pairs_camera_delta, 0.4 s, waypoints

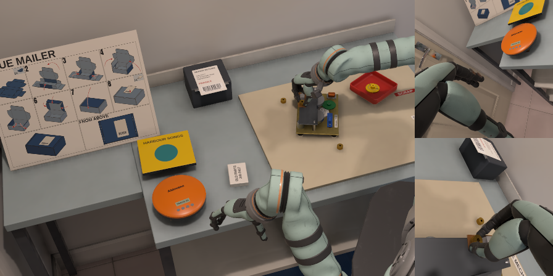R 261 -102 1688, 8 70 71, -67 -49 56, 3, tips 13 28 104, 14 51 105, 6 36 54. L 67 187 1251, 8 70 71, 91 23 -33, 81, tips 13 10 103, 18 -89 104, 3 -89 105. Base. Camera 1222, -8 -70 -71

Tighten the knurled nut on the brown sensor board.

R: position x=+0 y=-1 z=+0 rotation rx=+0.8 ry=+3.6 rz=+3.4 grip=-3 thumb thumb_x=+2 thumb_y=+10 thumb_z=-3 index index_x=+2 index_y=-11 index_z=-4 middle middle_x=+0 middle_y=+1 middle_z=-1 | L: position x=+0 y=-1 z=+1 rotation rx=+0.1 ry=+0.0 rz=+0.0 | base forward=+0 left=+0 turn_left=+0.0
